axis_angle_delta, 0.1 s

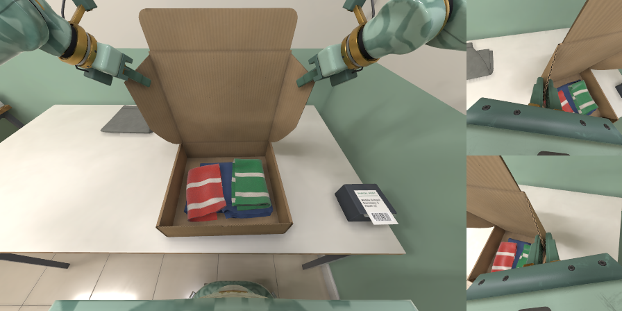R 573 -188 387, 63 33 -70, 47 -88 1, 8. L 575 238 387, 61 -35 -71, -49 -87 0, 7. Base. Head 0 49. Camera 154 0 567, 66 0 -75, 0 -100 0

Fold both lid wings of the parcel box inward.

right position: -0.3 0.7 0.1; rotation: 0.00 -0.04 -1.00 6.0; gripper: 0.8
left position: -0.3 -0.8 0.0; rotation: -0.01 0.01 1.00 5.7; gripper: 0.8
